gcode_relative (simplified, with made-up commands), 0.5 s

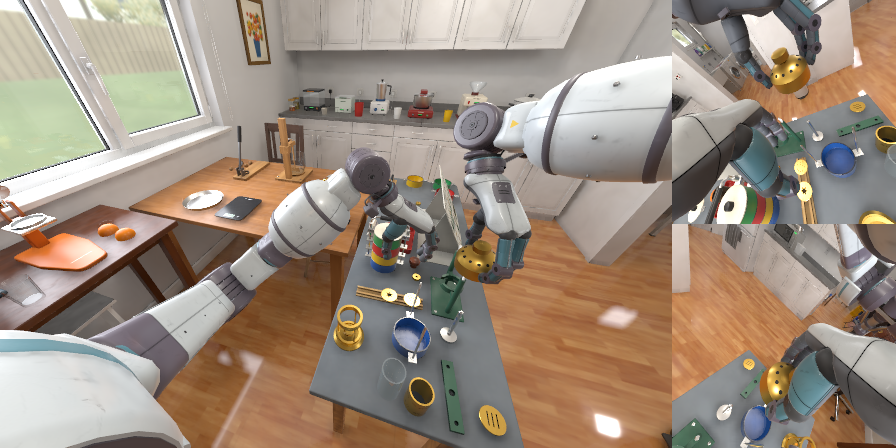R 638 -44 364, 0 1 -100, -86 -52 -1, 72, tips 25 10 153, 30 102 155, 5 103 155. L 658 108 284, 0 0 -100, -50 87 0, 70, tips 21 -13 154, 30 -103 155, 6 -103 155. Base. Camera 190 44 701, 70 41 -59, 51 -86 0

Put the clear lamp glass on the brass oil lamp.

T1 G91 G1 X0.0 Y0.0 Z0.0 A0.0 B0.0 C0.0 S56.9
T2 G91 G1 X-113.7 Y-28.9 Z-4.9 A0.1 B0.0 C-14.4 S70.3
